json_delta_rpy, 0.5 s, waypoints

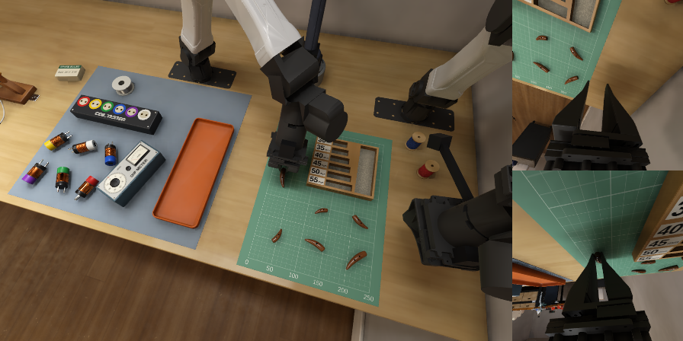R 308 9 15, 50 -2 -86, -1 100 -3, 11. L 390 264 109, 4 -9 -100, -16 98 -9, 28. Camera 586 45 588, -40 -16 -90, -27 96 -5

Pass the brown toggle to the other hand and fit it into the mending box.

{"right": {"position": {"x": 0.9, "y": 3.9, "z": 28.4}, "rotation": {"roll": -7.7, "pitch": -5.4, "yaw": 23.3}, "grip": 0.10}, "left": {"position": {"x": -15.5, "y": -83.2, "z": 13.9}, "rotation": {"roll": -12.3, "pitch": 7.5, "yaw": 29.1}}}
